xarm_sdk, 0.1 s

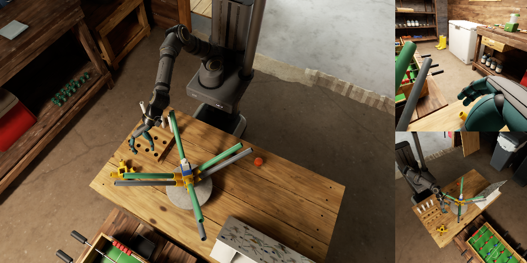R 656 5 1016, 46 42 -78, 59 -80 -9, 55, tips 12 5 104, 18 74 105, 3 73 105. Base. Camera 921 433 1918, -42 -27 -87, -49 87 -3
arm.set_servo_cartesian([656.0, 5.3, 1016.4, -173.8, -38.1, 32.3])
arm.set_gripper_position(585)
arm.move_thumb(11.8, 5.3, 104.3)
arm.move_index(18.2, 73.5, 105.2)
arm.move_middle(3.2, 73.2, 105.5)
base.move(0.0, 0.0, 0.0)

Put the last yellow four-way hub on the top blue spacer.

arm.set_servo_cartesian([670.2, -46.6, 981.5, -173.6, -34.0, 33.2])
arm.move_thumb(11.9, 4.8, 104.6)
arm.move_index(18.1, 73.8, 105.9)
arm.move_middle(3.3, 73.2, 106.0)
base.move(0.0, -0.1, 0.0)
